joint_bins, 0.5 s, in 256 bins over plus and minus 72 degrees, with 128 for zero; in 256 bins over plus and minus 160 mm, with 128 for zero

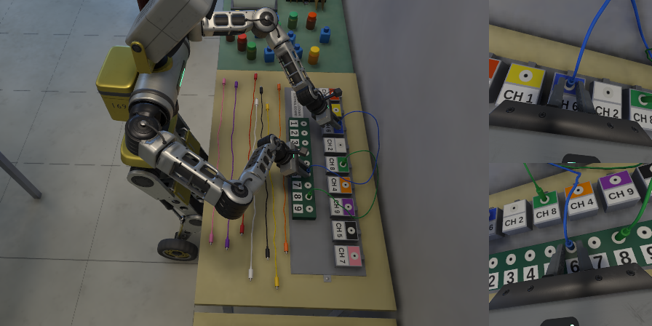R joints 76 29 -107 101 27 -63 91, 530 -83 53, 67 6 -74, 8 -100 -1, 23. L joints 88 19 -124 71 47 -42 90, 647 143 54, 67 5 -74, 8 -100 0, 23. Torso joints 432. Base. Camera 381 -786 1205, -5 52 -85, 99 11 0

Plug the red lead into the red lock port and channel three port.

133 131 130 137 135 122 124 52 135 133 129 140 130 122 125 52 128 128 128 128
